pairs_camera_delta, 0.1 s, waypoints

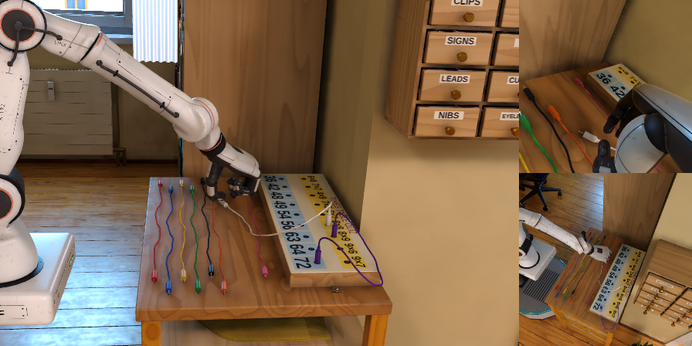R -81 68 1607, -16 85 50, 85 -15 51, 3, tips 24 48 154, 25 85 157, 9 61 105, -14 57 94, -30 55 85. Base. Camera 1438, 5 -94 -35

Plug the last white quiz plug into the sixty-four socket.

position x=-4 y=+1 z=+10 grip=-1 thumb thumb_x=+0 thumb_y=+0 thumb_z=+0 index index_x=+0 index_y=-1 index_z=+0 middle middle_x=+0 middle_y=+0 middle_z=+0 ring ring_x=+0 ring_y=+0 ring_z=-1 little little_x=+0 little_y=+0 little_z=+0 | base forward=+0 left=+0 turn_left=+0.0
